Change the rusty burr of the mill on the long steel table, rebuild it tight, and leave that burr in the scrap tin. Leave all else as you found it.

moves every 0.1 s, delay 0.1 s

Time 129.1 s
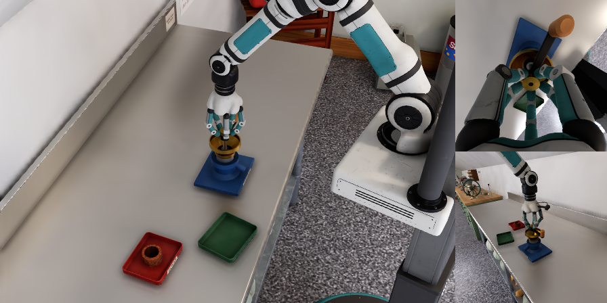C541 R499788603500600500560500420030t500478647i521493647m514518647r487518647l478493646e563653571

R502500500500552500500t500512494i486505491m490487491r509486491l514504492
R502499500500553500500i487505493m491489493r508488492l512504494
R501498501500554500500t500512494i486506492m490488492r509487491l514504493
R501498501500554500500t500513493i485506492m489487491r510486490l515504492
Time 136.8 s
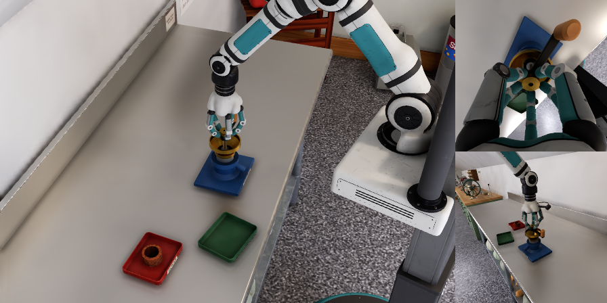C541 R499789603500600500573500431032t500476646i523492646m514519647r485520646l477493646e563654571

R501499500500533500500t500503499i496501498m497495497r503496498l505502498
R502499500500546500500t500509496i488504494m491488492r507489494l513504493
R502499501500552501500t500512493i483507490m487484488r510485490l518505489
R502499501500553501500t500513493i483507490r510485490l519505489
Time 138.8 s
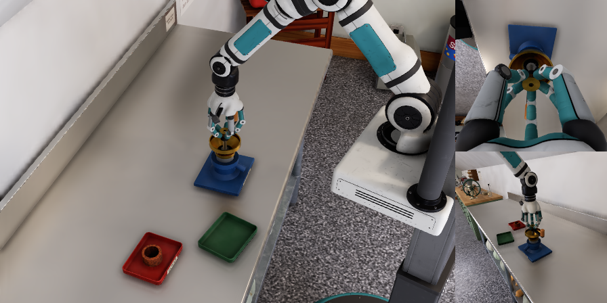C541 R499789603500600500466500594026t500479645i520493645m512517646r489517645l480494645e563653571

R502498501500554500500
R502498500500553500500
R502498500500553500500
R502498500500554500500
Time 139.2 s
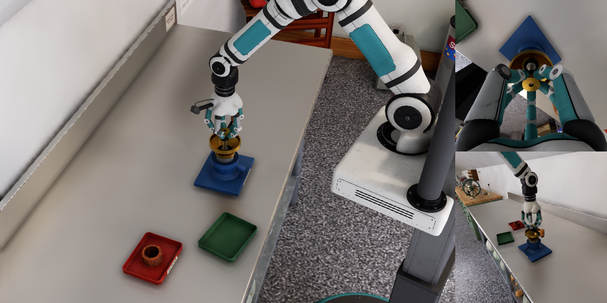C541 R499789603500600500551500586025t500479645i520493645m512517646r488517645l480493645e563654571

R502498500500554500500
R502498500500554500500
R502498500500550500500i482510489
R502498500500545500500
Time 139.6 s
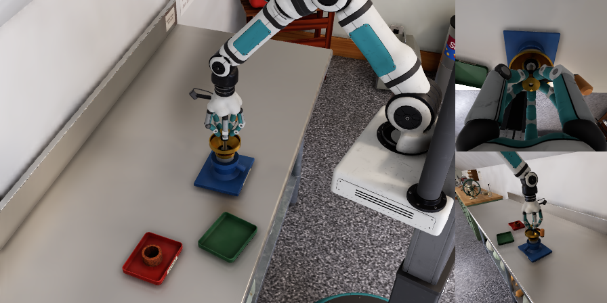C541 R499789603501600500597500524025t500479645i520493645m512517646r488517645l480493645e563654571

R502498500500536500500
R502498500500527500500
R502498500500516500500
hold
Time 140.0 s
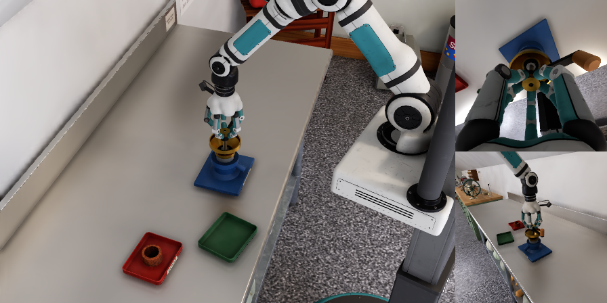C541 R499789603501600500597499476025t500479645i520493645m512517646r488517645l480493645e563654571

hold
Rt500513492i483509489m488482487r509485490l520506488
Rt500506497i492505496m494491495r505492496l510503495
R502498500500497501500t500500501i499500500m499500500r501500500l501500500
R502498500500491501500t500499500i501500500m500501500r500501500l499500500
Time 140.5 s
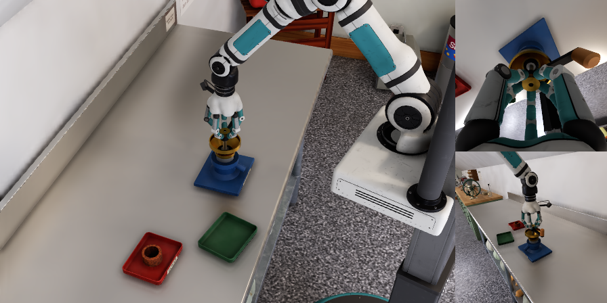C541 R499789603500600500597499474026t500479645i520493645m512517646r488517645l479493646e563654571

R501499501500482500500
R501499501500467500500t500500499i500500499m500500499r500501499l500500499
R501499500500454500500t500499499i501500499m501501499r499501499l499500499
R502499500500448500500t500497500i504498500m503502500r498503500l497499500
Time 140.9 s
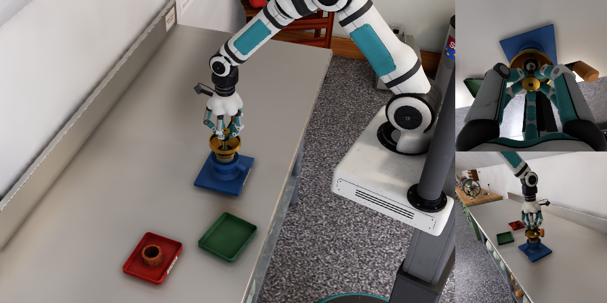C541 R499789603500600500599500511030t500477646i522493645m513519646r487519645l478492646e563654571

R502499500500447500500t500497500r498503500l497499500
R501499500500447500500m503503500l497499500
R501499500500447500500t500498501i502500501r499502501l498499501
R502499501500446500500t500498501i502500501m502502500r499502501l498500501
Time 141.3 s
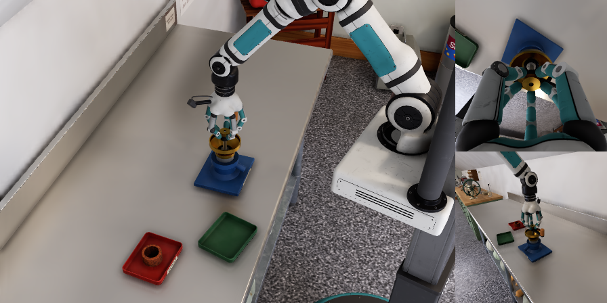C541 R499789603500600500563499578037t500474646i525491645m515522646r485522645l475491646e563654571

R502499501500446500500t500498501r499501501l498500501
R501499501499447500500m501501501r499501501
R501499500499447500500t500499500
R502499500500446500500
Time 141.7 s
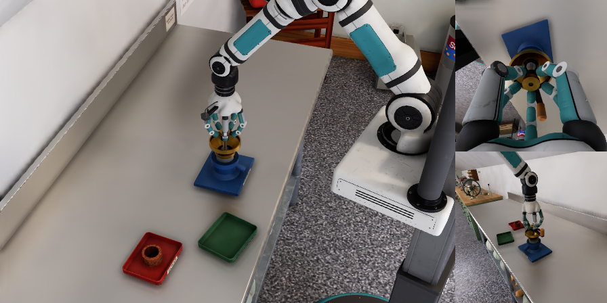C541 R499789603500600500489500599041t500472647i527491646m517523646r484523646l473491647e563654571

R502499500500446500500
R502499500500447500500
R501499500500447500500
R501499500500447500500
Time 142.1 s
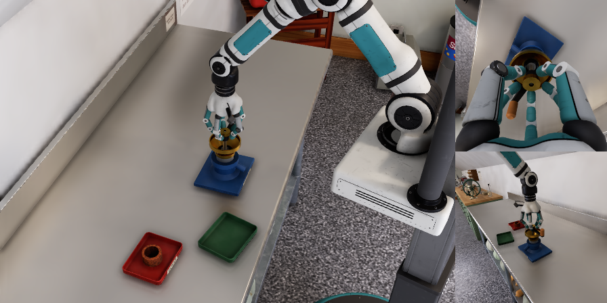C541 R499789603500600500421500562042t500471646i527491646m517524647r483523647l473491647e563654571

R501499501500447500500
R502499501500446500500
R502499500500446500500
R502499500500447500500
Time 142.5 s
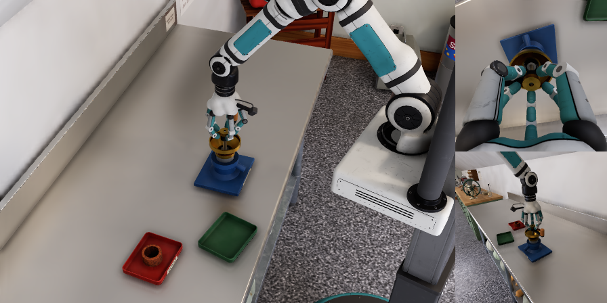C541 R499789603500600500401500487042t500471646i527491646m517524647r483523647l473491647e563654571

R501499500500447500500
R501499500500446500500
R501499500500446500500
R502499500500447500500
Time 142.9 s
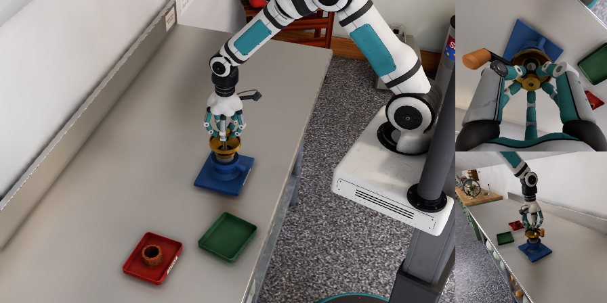C541 R499789603500600500440500420042t500471646i527491646m517524647r483523647l473491647e563654571

R502499501500452500500
R502499501500458500500
R501499500500467500500
R501499500500477500500
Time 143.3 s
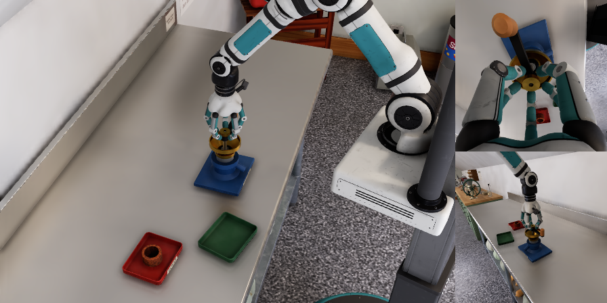C541 R499789603500600500503500400042t500471646i527491646m517524647r483523647l473491647e563654571

R502499500500487500500
hold
hold
hold
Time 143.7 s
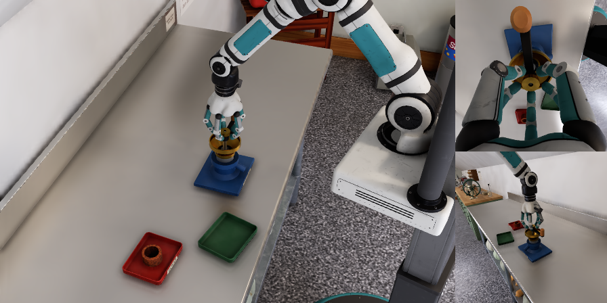C541 R499789603500600500519500402042t500471646i527491646m517524647r483523647l473491647e563654571

R501499500500501500500t500503500i498501500m498497500r502497500l503501500
R501499500500502500500t500505500i496501500m497496500r503496500l505501500
R501499501499504500500m497496500r503495500
R502499501499505501500t500505500i496501500m497496500r503496500l505502500
R502499500500510501500t500501500i499500500m499499500r501499500l501501500
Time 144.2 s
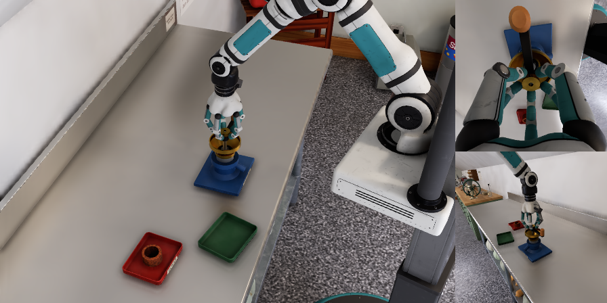C541 R499789603500600500516500401034t500475646i524492646m515520647r486520647l477492647e563654571

R502499500500518500500t500505498i493502497m495493496r505493496l508503496
R502499500500532500500t500510495i487504493m491488492r509487492l514504492
R502499501500543500500t500509496i489504495m493490494r507489494l512503494
R502498501500537500500t500510495i488505494m491489493r507488493l514503493
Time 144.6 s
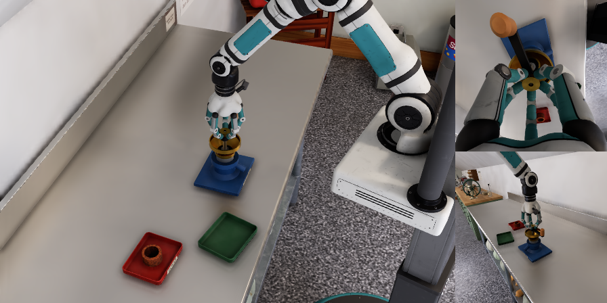C541 R499789603500600500488500401027t500478646i520493645m513517646r488518646l479494646e563654571

R502498501500525500500t500511494i486505492m489488491r509486491l517503491
R501498500500519500500t500513493i484506490m488486490r510484489l519504489
R501498500500518500500t500514492i482506489m487484488r512482487l521504488
R501498501500517500500t500512493i485505491m488487490r510485490l518503490
